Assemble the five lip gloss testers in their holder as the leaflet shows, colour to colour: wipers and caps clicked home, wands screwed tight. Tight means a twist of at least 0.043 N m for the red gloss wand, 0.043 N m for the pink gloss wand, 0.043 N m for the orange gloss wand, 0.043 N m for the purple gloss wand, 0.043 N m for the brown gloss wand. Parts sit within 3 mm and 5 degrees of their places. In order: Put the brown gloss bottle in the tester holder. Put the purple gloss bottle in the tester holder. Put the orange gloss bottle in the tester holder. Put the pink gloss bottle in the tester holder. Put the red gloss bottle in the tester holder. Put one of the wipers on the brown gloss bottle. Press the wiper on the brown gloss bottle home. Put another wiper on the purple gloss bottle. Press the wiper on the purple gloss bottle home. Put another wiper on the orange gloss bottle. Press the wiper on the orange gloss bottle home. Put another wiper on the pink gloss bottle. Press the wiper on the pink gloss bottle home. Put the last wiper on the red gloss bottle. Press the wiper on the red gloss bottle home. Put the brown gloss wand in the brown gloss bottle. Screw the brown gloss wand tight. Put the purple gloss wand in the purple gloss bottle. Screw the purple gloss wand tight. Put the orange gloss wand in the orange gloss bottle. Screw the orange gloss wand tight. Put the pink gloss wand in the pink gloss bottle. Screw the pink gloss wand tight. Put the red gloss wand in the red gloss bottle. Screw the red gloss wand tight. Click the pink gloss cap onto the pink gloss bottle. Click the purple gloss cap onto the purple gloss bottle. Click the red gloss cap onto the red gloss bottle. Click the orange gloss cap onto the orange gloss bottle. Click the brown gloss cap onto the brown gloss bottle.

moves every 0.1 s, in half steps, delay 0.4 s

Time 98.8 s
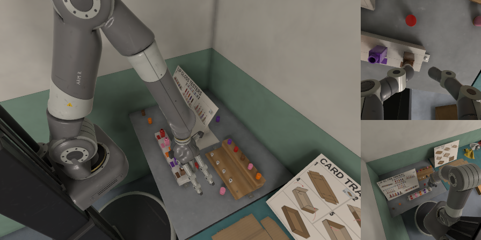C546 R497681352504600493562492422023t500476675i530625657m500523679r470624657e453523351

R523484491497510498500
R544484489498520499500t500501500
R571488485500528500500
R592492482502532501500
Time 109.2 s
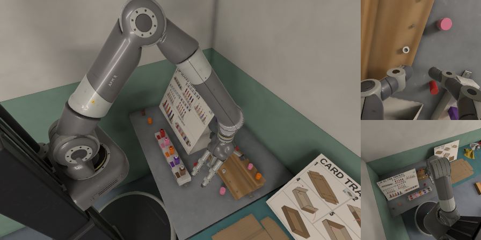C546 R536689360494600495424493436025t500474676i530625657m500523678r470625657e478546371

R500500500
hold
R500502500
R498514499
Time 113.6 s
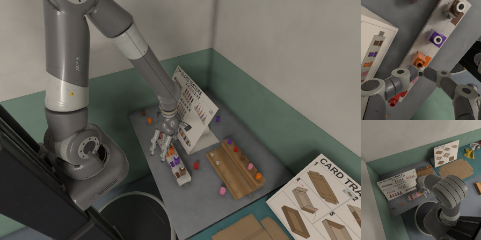C546 R480678385497600494443494418008t500482675i530595676m500514677r470595676e437523370

R501524498
R502518501
R500508500
R500502500
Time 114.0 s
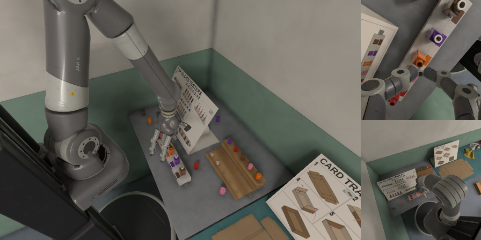C546 R480680385497600495444494417008t500482675i530595676m500514677r470595676e439524371

hold
hold
R500508500
R501516498t500507498m500490497
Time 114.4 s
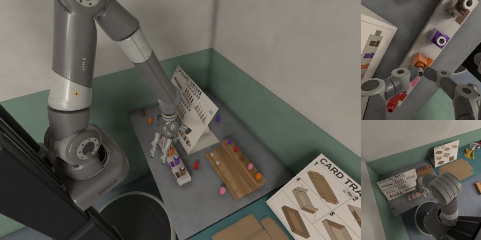C546 R480683385497600495444494417008t500482675i530595676m500514677r470595676e441525373

Rt500502499m500497499
Rt500499500m500501500
R498498499t500497500m500502500
R500496500t500496500m500503499
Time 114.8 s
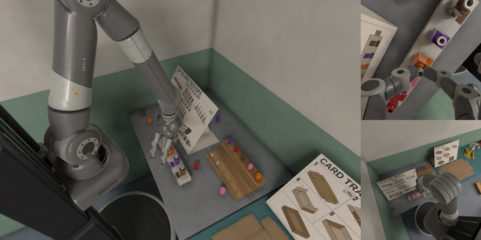C546 R480684385497600495444494417008t500482675i530595676m500514677r470595676e442526374

R500490500t500496500m500504500
R498482499t500495500i500514493m500506500r500514492
R495478497i500520489r500519489
R492480490i500519488r500520488
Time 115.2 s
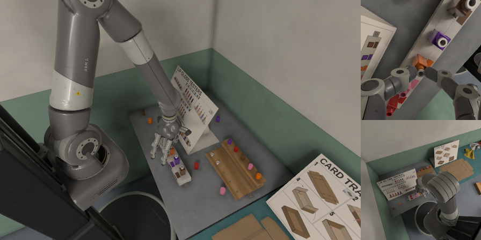C546 R480685385497600495444494417013t500481675i530595676m500516678r470595676e442526374

R486486481i500515489r500516488
R481496475i500511492r500511491
R486504481i500507494r500507494
R492510490i500503497r500504497
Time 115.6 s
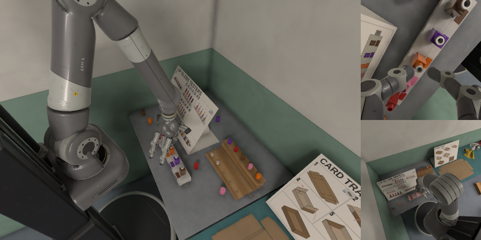C546 R479681384497600495444494417023t500476675i530610668m500522678r470610668e439524371

R498512496i500503497
R498514499i500503497
R498516499t500499501
R498518499t500498502i500503497
